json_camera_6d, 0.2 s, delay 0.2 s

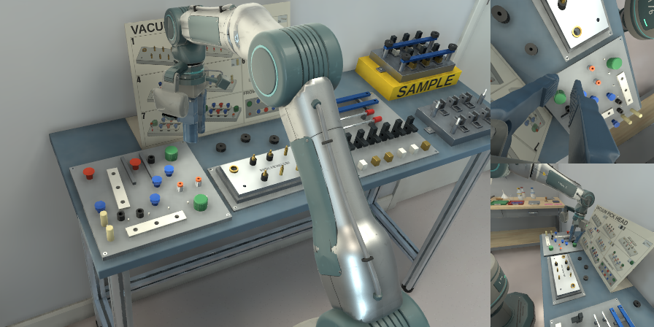R -120 -62 1143, -2 86 50, -29 48 -83, 24. Camera 824, 11 -73 -67
{"arm": {"position": [-0.120, -0.062, 1.143], "rotation": [0.957, 0.162, -0.242, -0.291, 0.475, -0.830], "gripper": 0.024}}

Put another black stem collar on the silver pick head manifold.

{"arm": {"position": [-0.182, -0.049, 1.145], "rotation": [0.973, -0.210, 0.098, 0.198, 0.539, -0.818], "gripper": 0.024}}
